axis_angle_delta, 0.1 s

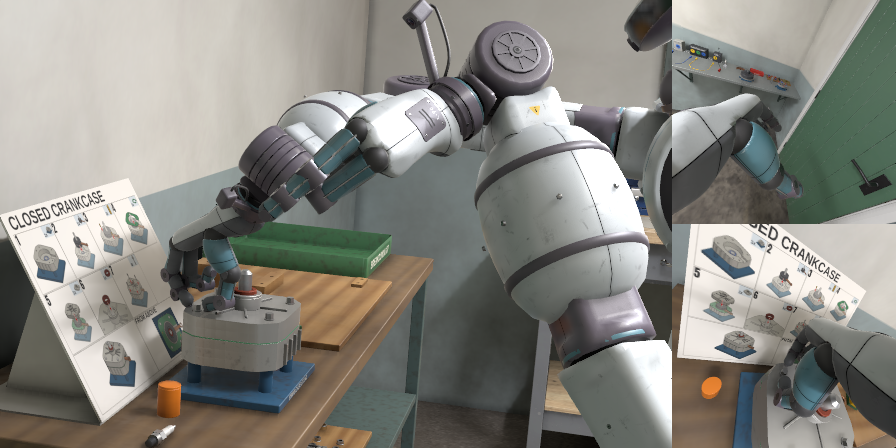R 779 134 982, 0 0 -100, 91 -42 0, 10, tips 24 37 133, 26 79 135, 9 54 92. L 532 589 1231, 79 4 -61, 9 -100 4, 68, tips 21 2 153, 21 -118 155, 9 -54 93. Base. Camera 272 1553 1380, 21 -96 -17, -97 -23 7

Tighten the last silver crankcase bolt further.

right position: 0.1 0.1 0.0; rotation: 0.03 -0.01 1.00 14.5; gripper: 0.9; thumb: 0.0 0.0 -0.1; index: 0.0 0.0 0.0; middle: 0.0 0.0 0.0
left position: 0.0 0.0 0.0; rotation: 0.52 -0.05 0.85 0.1; gripper: 6.8; thumb: 0.0 -0.1 0.0; index: 0.0 0.0 0.0; middle: 0.0 0.0 0.0
base: 0.0 0.0 0.0
